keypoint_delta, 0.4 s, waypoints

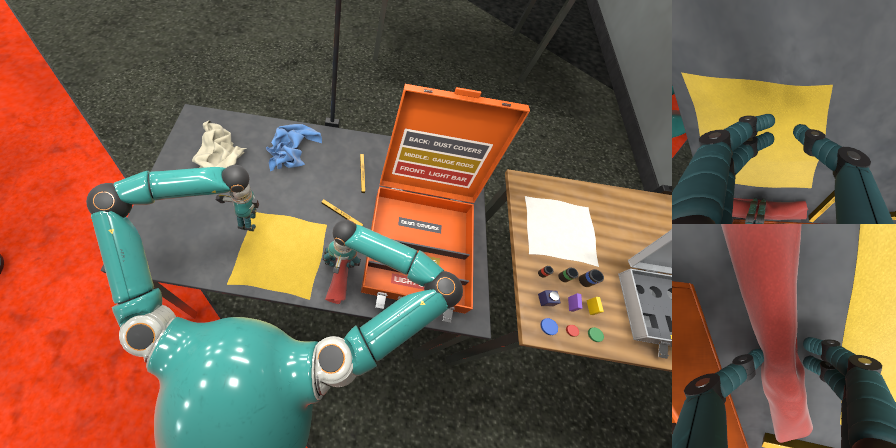R 69 1102 425, 1 100 0, -97 1 24, 42, tips 0 -30 145, 12 29 147, -12 29 146. L -230 1006 531, 1 100 0, 16 0 99, 20, tips 0 19 146, 12 -18 146, -12 -18 147. Base. Camera 1124, 4 89 46, 100 -5 0

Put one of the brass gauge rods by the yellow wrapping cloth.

R500451504495501501503501496t500500500i500500500m500500500 L500500500500500505499500496t500501500i500500500m500500500 B500500500
